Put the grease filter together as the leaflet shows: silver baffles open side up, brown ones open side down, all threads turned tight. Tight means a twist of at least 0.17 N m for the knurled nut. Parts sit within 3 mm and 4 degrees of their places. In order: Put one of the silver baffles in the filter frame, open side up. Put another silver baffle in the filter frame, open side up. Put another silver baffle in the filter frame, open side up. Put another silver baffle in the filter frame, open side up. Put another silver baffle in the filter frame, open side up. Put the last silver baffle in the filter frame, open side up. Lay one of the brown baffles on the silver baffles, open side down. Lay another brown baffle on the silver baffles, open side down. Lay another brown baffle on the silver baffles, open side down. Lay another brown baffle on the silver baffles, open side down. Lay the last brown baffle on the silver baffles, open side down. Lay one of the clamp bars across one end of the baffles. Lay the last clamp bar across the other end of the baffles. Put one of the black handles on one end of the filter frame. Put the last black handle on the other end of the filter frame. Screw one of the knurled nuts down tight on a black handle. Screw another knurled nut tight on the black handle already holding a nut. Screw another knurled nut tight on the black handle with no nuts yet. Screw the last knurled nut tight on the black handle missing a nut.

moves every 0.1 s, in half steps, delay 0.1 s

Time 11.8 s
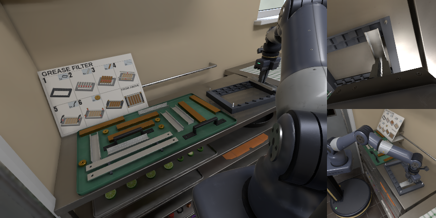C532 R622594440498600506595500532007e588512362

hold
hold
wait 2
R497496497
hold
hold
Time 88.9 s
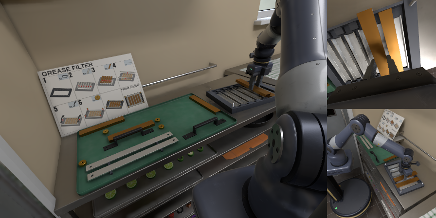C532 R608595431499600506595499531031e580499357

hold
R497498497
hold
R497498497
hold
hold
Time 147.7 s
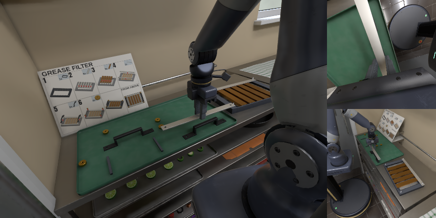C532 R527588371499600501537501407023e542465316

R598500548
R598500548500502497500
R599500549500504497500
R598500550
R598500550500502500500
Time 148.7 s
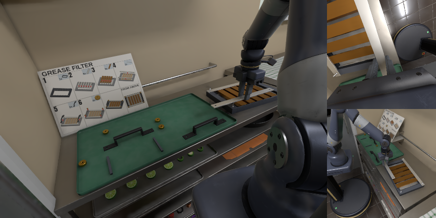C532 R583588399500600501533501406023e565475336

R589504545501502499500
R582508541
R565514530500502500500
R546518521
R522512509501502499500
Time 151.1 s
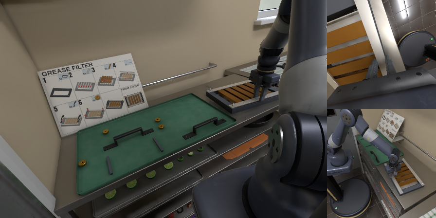C532 R603599409500600501531501405023e577487347

hold
R499500499499500499510
R499500499499500499506
hold
hold
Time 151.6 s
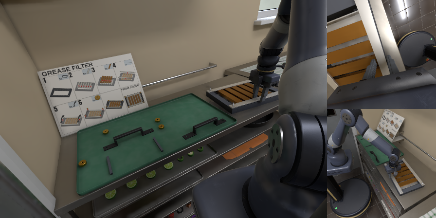C532 R603599409501600501531500405029e577487348

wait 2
R494482495
R481462488500498500500
R455454475
R429460461500496500500
R414472455
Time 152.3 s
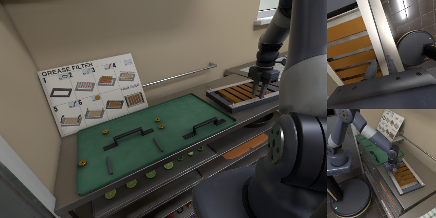C532 R598593406501600501531501405029e573482343

R411486452500496500493
R409494451499494501500
R408498449500494503500
R409498451501496501500
R409498451500496500500
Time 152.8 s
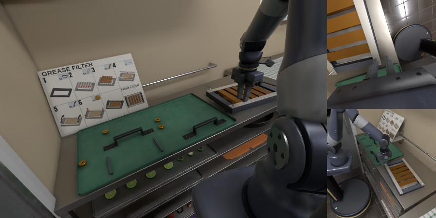C532 R573589394500600501536501407022e561472332

R408500452499496501500
R409500454499496501500
R412500453499496501500
R415500453500494503500
R416504455
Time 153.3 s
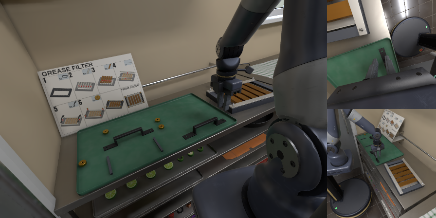C532 R547589380501600501539501408022e550467323

R424508459499496501500
R439514468
R460518479500498500500
R480512489
hold
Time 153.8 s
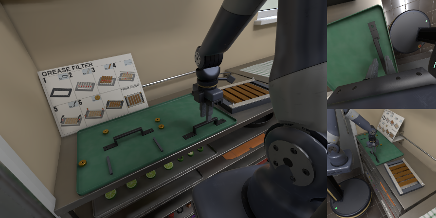C532 R529592371500600501543501410022e543466320

R500500500
hold
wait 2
R503500500
R504500501
hold
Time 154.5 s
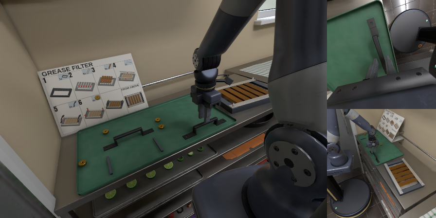C532 R528593370500600501543501410022e543467320

hold
hold
R501514499
R501528499
R501532499
R501526499
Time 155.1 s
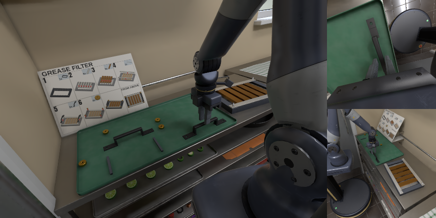C532 R528596370500600501543501410022e542468323

R500514500
R500504500
hold
R501500499501500501478
hold
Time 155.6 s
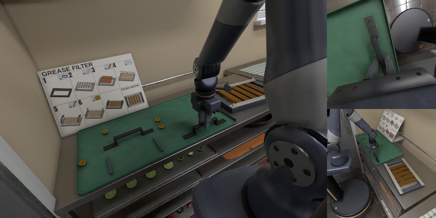C532 R528600371500600501543501410022e541469326

hold
hold
hold
hold
R501484499
R501466499
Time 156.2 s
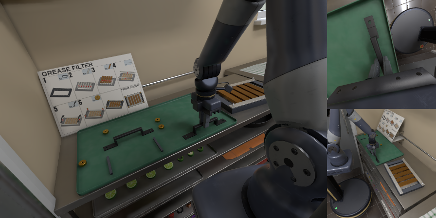C532 R528599370500600501543501410013e541469326

R501448499
R500438500
R500444500
R501462499
R503480500
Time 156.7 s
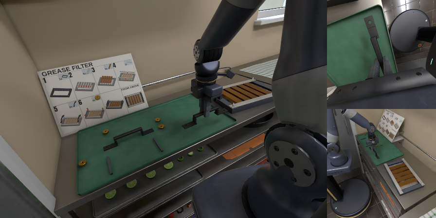C532 R528586370500600502543502410013e544465315

hold
hold
hold
B501496500
B505484500
B510472500
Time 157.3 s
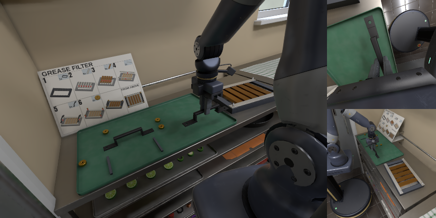C532 R529584371500600501543501410013e545464313

R506500503499500501500 B512467500
B509474500
B504487500
hold
hold
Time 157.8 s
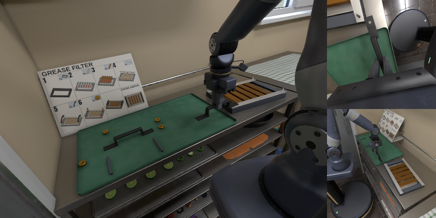C532 R542584377499600501543501410013e558464320

hold
hold
R516490509500494500500
R530480520500486500500
R552482535500478500500
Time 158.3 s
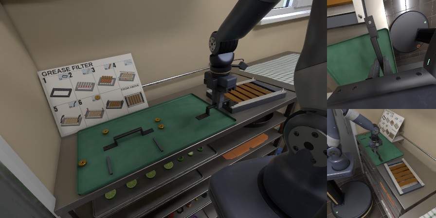C532 R543583378499600501546501411013e558464320

R568488547500470500500
R577494553500464500500
R578496551501464499500
R581498554501464499500
R580500555500464500500
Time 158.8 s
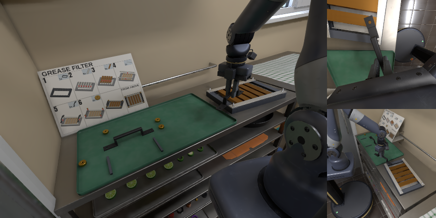C532 R562580392499600501571501429013e563466326

R577500553500466500500
R577500553501466499500
R578498554501464499500
R577498553501464499500
R578500554501464499500
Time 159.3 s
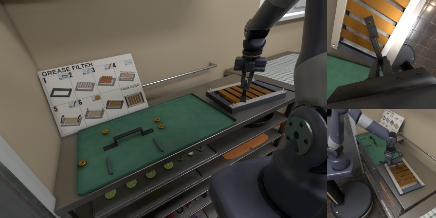C532 R584580407499600501590501457013e572471338

R577500553501464499500
R578498554500464500500
R577498553500466500500
R578500554501466499500
R577500553501464499500
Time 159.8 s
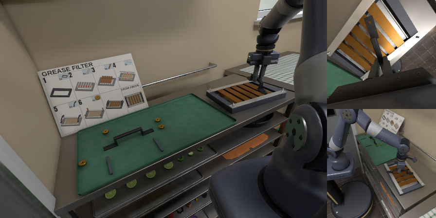C532 R606580422499600500599501490013e582481350

R574502550501466499500
R572504548501468499500
R571508547500468500500
R564514543501470501500
R549522532503478500500
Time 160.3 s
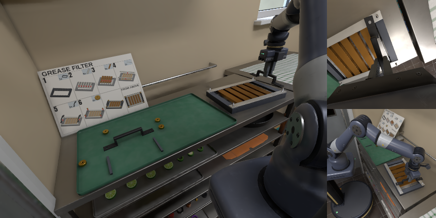C532 R626582436499600500598501522013e593495361

R530524520501486499500
R514514508
R504504501
hold
hold
hold
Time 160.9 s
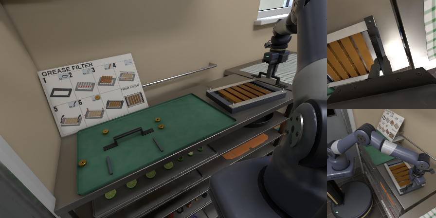C532 R632586440499600500595500530013e598505366

hold
R497498497
R496496496
R497496497
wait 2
R500500497501498501500
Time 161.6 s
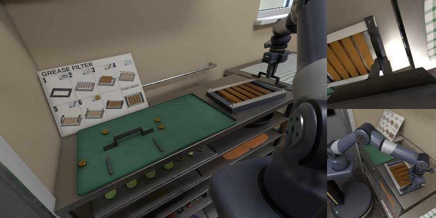C532 R631586440499600500595500530013e597504366

R499502499
R499506499
R499512499
R500516497
R500516497501500499500
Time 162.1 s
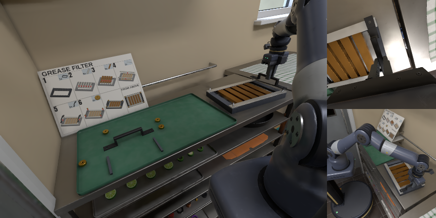C532 R631589440499600501595501531013e598505366

R500516497
R499514499
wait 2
R500498497
hold
R500500497500500500510
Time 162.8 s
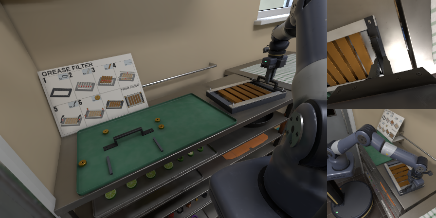C532 R631592440500600501595500531013e598506366

R500500497500500500507
hold
hold
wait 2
R500476500
R497452497
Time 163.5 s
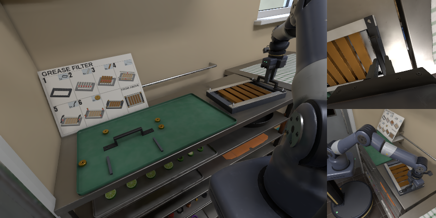C532 R631593440499600501595500531020e598506367

R480432489500504500500
R458428480500510500500
R432450470500516500500
R411480461500520500503
R401494457500522500500
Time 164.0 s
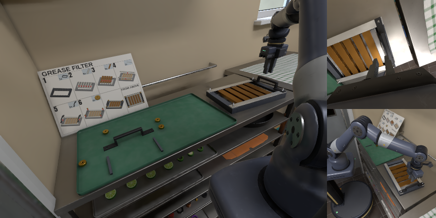C532 R623578437500600501597500524020e592495361

R399498455499522501500
R404498457499522501500
R405498458500522500500
R404498457500522500500
R404498457499522501500
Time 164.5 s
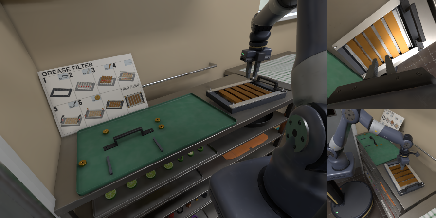C532 R596577425500600501600500503023e578480350

R401498457499522501500
R402498458499522501500
R405498458499522501500
R405500458500522500500
R404500457500522500500
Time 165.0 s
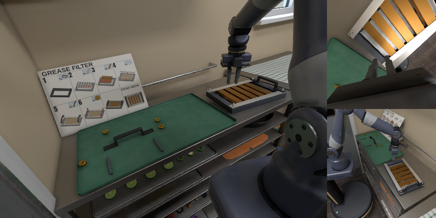C532 R568577414500600501598500482023e566473341

R405498458499522501500
R407498459499522501500
R402498458500522500500
R405500458500522500500
R407498459500522503500
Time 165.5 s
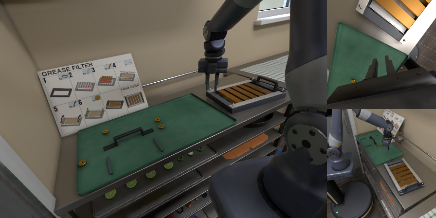C532 R541577402501600501592500461023e556470334

R405498458500522503500
R402498458499522501500
R402500458499522501500
R404500459500522500500
R404498459501522501500
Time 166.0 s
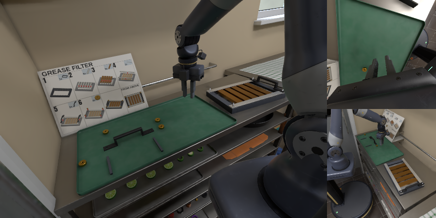C532 R514577391500600500582500443023e546469329

R404498459500524503500
R405498458499524501500
R402500458499522501500
R404500459501522501500
R404498459501522501500
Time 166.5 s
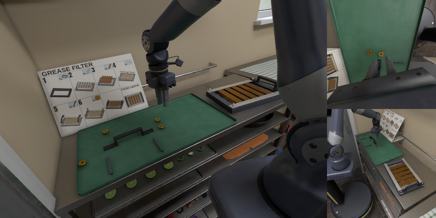C532 R487577379500600500568500426023e535471327

R407498459499522501500
R407500459499522501500
R407504462500522503500
R414512463501520501500
R438536472500514500500
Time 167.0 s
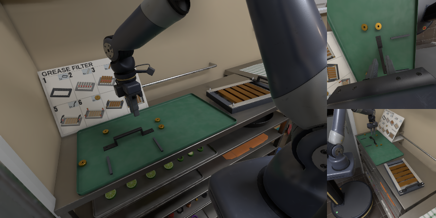C532 R460578368500600501551501414023e521477325

R464560483499508501500
R484564493500504503500
R497550497
R503526500
hold
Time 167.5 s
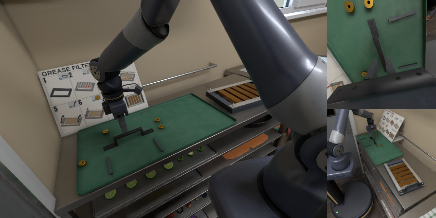C532 R450591364499600501544501410023e511485327

hold
hold
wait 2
R504498498
hold
R503500500
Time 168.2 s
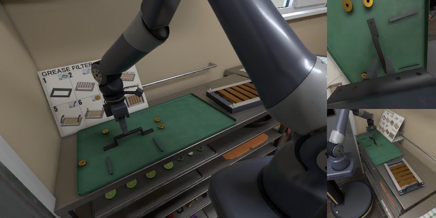C532 R450592364499600501544501410023e511485327

R503500500
hold
R503500500
R503512500
R501526501
R501530501
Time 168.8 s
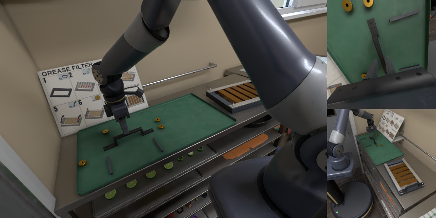C532 R451595364499600501544501410023e510487328

R501526499500502500500
R501514499
R501504499
hold
R503498500500500500477
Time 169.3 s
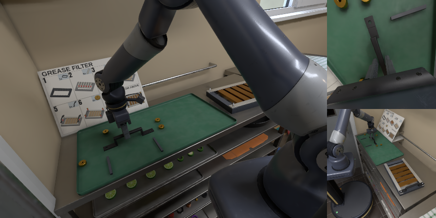C532 R450599364499600501543501410023e508488329

hold
hold
hold
hold
hold
R506478500500498500500
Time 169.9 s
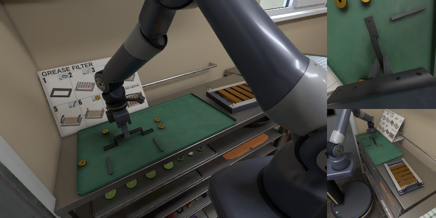C532 R450599364500600501543501410013e508488329

R511456502500496500500
R527436512500490500500
R547430522500482500500
R570442533500476500500
R588462538500470500500
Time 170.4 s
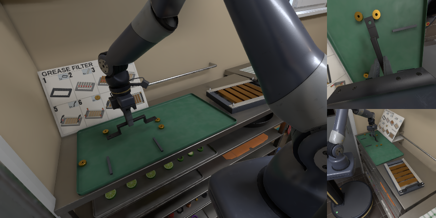C532 R460584369499600501554501416013e519479328

R595480542499466499500
R593492543499466499500
R593496543500466500500
R593498541501466499500
R595498542501466499500
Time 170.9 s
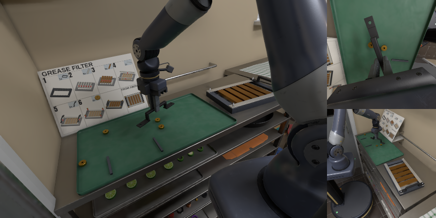C532 R483582380499600500577501436013e531474330

R595498545500464500500
R593500543500464500500
R596500543501466499500
R593498543501466499500
R593498543500464500500
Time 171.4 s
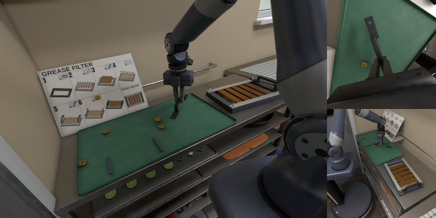C532 R509582393499600500593501464013e542472333

R593498543500466500500
R595498542501466499500
R596500543501464499500
R595500545501464499500
R591500544501466499500
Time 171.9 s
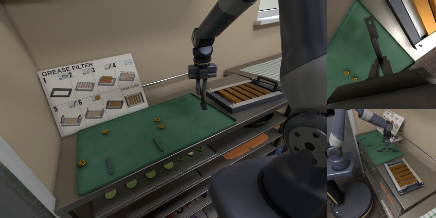C532 R535582405499600500600501497013e552472338

R585500541501468499500
R583504540500468500500
R579508535500472500500
R560514526501478499500
R540516518501484499500
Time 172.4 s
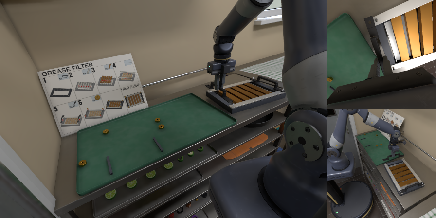C532 R558584416499600501597501526013e561476346

R522512509
hold
hold
hold
hold
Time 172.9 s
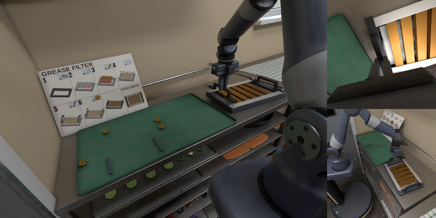C532 R562586418500600501595500531013e563478348

hold
R500498497
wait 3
R499500499
R499502499501500501500
R499508499
R501514499
R501518499
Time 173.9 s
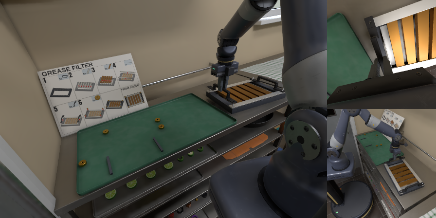C532 R561587418499600501595500531013e563478349

R501516499
R500516497
R500516497
hold
hold
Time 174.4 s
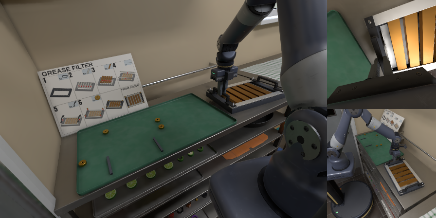C532 R561592418499600501595500531013e563480351

R501500499500500500510
R501500499500500500507
hold
hold
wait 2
R499478499
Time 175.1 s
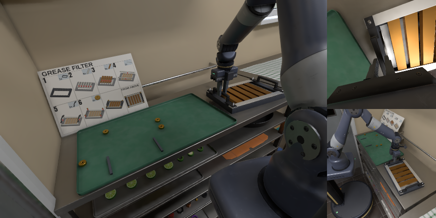C532 R561592418499600501595500531020e563480351

R494456495500496500500
R471446481500488500500
R444450467500480500500
R423470456500474500500
R415490451500470500510
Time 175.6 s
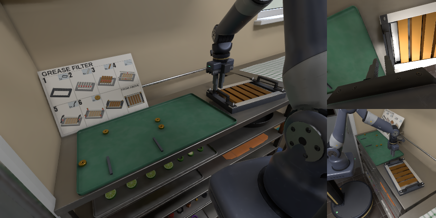C532 R553581413500600502591500541020e561475344

R409498448500468500500
R410498446500468500500
R412498448499468501500
R410500446499466501500
R409500448499468501500
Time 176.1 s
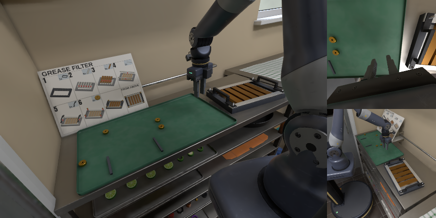C532 R527581399500600501574500567030e551471335

R411498449499468501500
R409498448500468500500
R410500446501468501500
R410500446500468503500
R412498451499468501500
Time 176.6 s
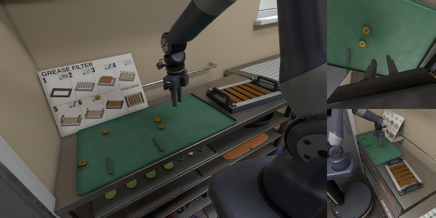C532 R502581384499600501550499586030e542470329

R412498451499468501500
R412500451499468501500
R412498451500468500500
R411498449500468500500
R412498448499468501500
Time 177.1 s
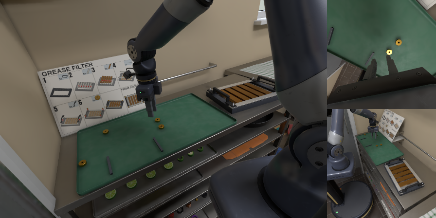C532 R476581370500600501521499598030e531472325

R412500448499468501500
R412498451499470501500
R412498451499468501500
R412500451500468500500
R412500451501470501500
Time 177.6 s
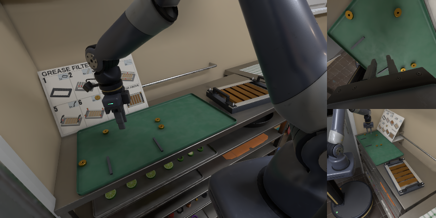C532 R451581356500600500490500600030e517478322

R409498448500468503500
R412498448499468501500
R411500449500468500500
R416506452500470500500
R432526461499476501500
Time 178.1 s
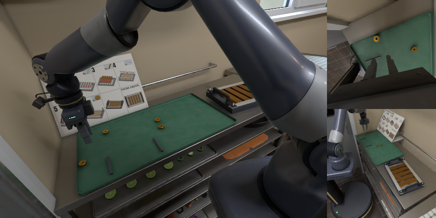C532 R425581342500600500461500592030e502489317

R454548473499482501500
R475556485
R494548495
R503524500
R503506500501500501500
